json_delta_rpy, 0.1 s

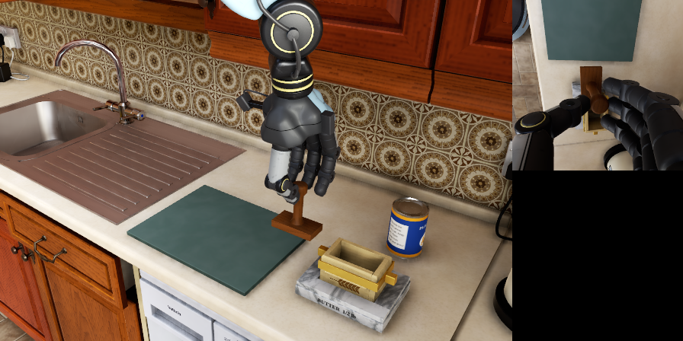R 774 -43 1020, 15 8 -99, 90 41 17, 22, tips 0 -22 175, 30 16 177, 0 23 179, -30 16 177. Camera 379 -629 1428, 42 78 -48, 88 -47 0

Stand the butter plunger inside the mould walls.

{"arm": {"position": {"x": 13.8, "y": -19.0, "z": 0.6}, "grip": 0.05}}
